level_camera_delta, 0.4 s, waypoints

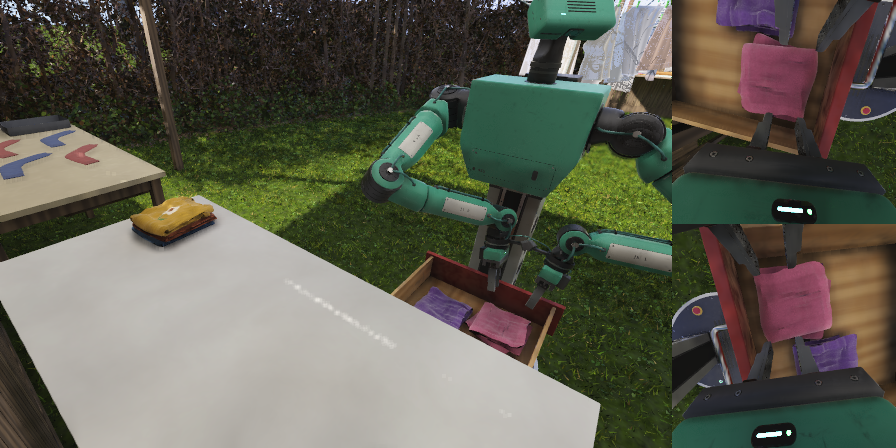R 499 673 833, 3 95 -30, -62 -21 -75, 34. L 582 671 759, -26 96 -8, 62 23 75, 34. Base. Camera 1461, 1 49 87, 100 -3 0

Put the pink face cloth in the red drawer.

R489478487500500500500 L489477487500500500500 B500500500
